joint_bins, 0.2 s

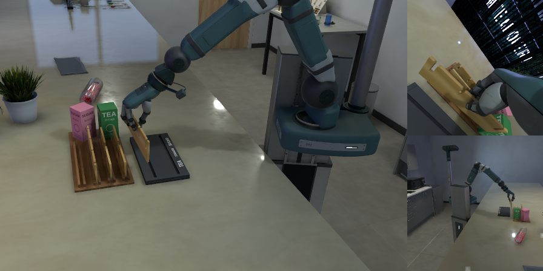R joints 79 21 110 9 -15, 175 -561 1143, -14 -10 -99, 39 -92 4, 2, tips 15 37 124, 25 53 126, 7 54 125. Torso joints 763. Base. Camera 1255 -344 1712, -88 -1 -48, -4 100 5

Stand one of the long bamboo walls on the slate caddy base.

133 123 146 114 126 0 128 128 128 128 128 128 128 128 128 128 128 128 128
